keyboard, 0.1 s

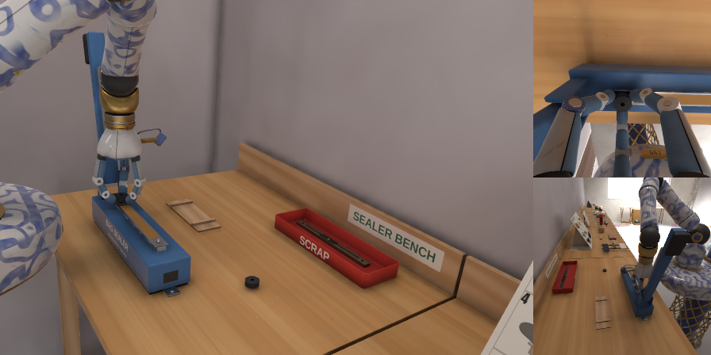R -278 399 940, 0 100 0, 11 0 -99, 25, tips 0 -21 147, 18 10 147, -17 10 147. Base. Camera 490, 3 33 94, 100 -9 0

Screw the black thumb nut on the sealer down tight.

> e11 x17 thumb 0 3 -2 index -4 -3 -2 middle 4 -2 -2
